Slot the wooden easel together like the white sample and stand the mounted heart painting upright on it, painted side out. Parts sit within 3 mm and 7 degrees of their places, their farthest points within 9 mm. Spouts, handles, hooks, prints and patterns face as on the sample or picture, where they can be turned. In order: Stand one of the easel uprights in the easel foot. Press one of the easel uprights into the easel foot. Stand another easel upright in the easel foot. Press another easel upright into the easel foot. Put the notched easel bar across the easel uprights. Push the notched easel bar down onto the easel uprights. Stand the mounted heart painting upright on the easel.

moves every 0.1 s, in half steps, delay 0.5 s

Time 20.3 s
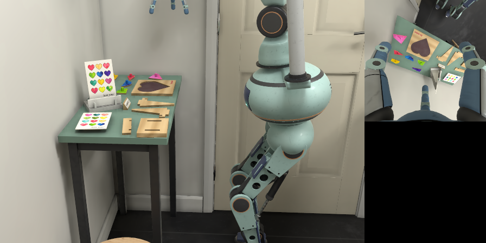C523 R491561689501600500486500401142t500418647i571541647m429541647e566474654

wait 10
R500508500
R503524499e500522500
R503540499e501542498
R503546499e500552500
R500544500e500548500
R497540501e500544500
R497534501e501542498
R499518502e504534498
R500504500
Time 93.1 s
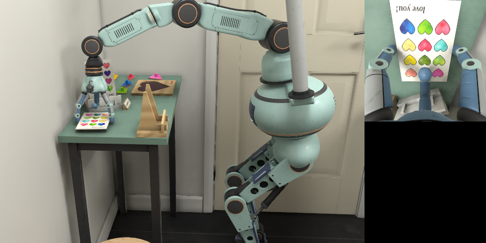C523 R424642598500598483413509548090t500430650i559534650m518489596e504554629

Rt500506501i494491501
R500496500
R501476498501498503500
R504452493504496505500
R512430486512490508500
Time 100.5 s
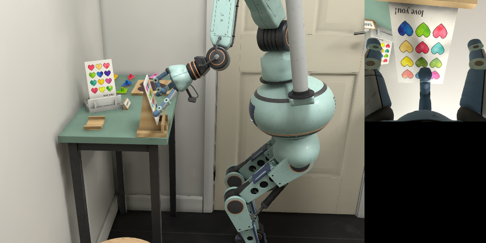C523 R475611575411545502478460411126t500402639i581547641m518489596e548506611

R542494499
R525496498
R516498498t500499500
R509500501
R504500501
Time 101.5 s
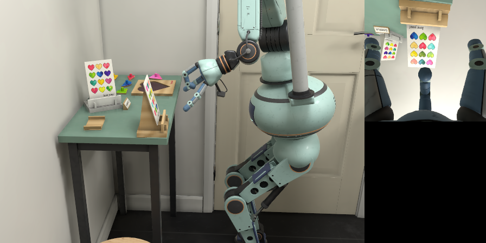C523 R498607575411545502478461411127t500401638i581547641m518489596e559500611

Rt500518508i488493505m445532553
Rt500514507i493496504m414550547
Rm429541528
Rt500501501m457525501
Rm481511495
hold
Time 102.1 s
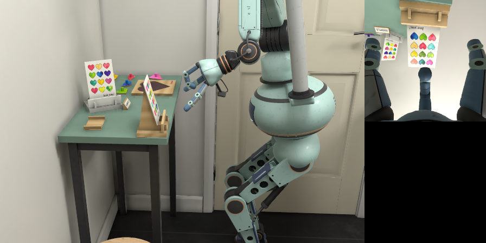C523 R499607575411545502478461411121t500404640i578545643m517490600e559500611

hold
hold
hold
hold
hold
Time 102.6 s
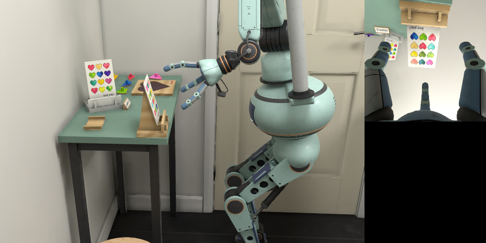C523 R499607575411545502478461411142t500418647i571541647m434538649e559500611

hold
hold
hold
hold
hold
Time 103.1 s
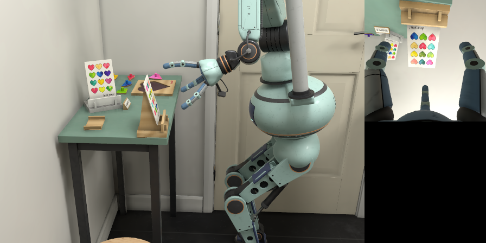C523 R499607575411545502478461411142t500418647i571541647m429541647e559500611

hold
hold
hold
hold
hold
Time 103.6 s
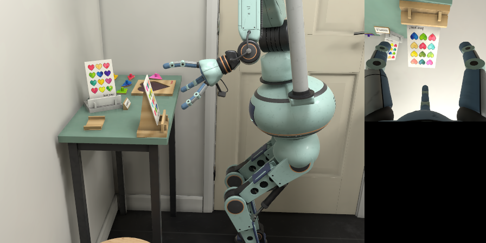C523 R499607575411545502478461411142t500418647i571541647m429541647e559500611

done
